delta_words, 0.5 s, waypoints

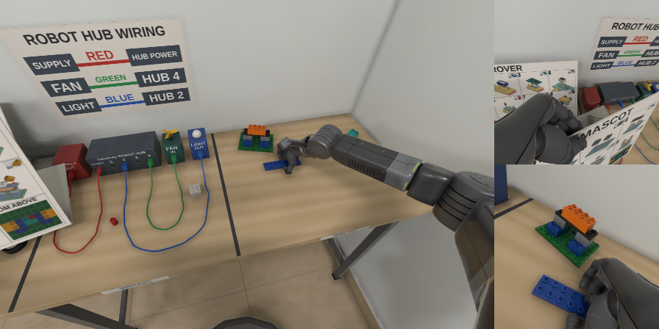R 125 576 524, -23 97 -5, -22 0 98, 24, tips 16 20 106, 16 74 107, 7 44 74, -10 40 66, -21 39 59. L -636 221 244, 65 76 -2, 30 -29 -91, 0, tips 16 -40 124, 21 -53 125, 4 -51 124, -12 -47 121, -28 -50 110. Base. Head -9 45. Camera 572, 1 74 67, 100 -1 0

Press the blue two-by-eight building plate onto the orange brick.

R left 1 down 3 tipaway 1 tipright 4 close 22t500506499i502487498m500500497r500500497l500500498 L up 1 tipaway 0t502463478i498525486m500507496r501507496l500499500 B501499500 E500500
